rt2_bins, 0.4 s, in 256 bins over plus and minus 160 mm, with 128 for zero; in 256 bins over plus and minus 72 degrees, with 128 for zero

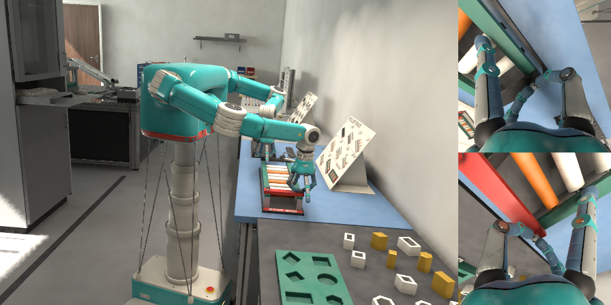R 560 -211 77, 0 0 -100, 91 42 0, 9, tips 0 -12 110, 85 0 117, 0 11 109, -89 0 114. L 334 152 75, 1 0 -100, -91 -42 -1, 8, tips 0 11 110, 83 0 119, 0 -11 109, -86 0 116. Base. Camera 697 -1468 559, -30 91 -27, 94 33 6

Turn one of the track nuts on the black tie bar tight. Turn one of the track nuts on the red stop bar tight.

0 128 128 127 128 128 45 255 128 126 131 127 128 129 128 131 131 133 128 131 128 128 129 129 128 45 255 128 130 129 127 128 128 128 125 130 133 128 131 128 128 128
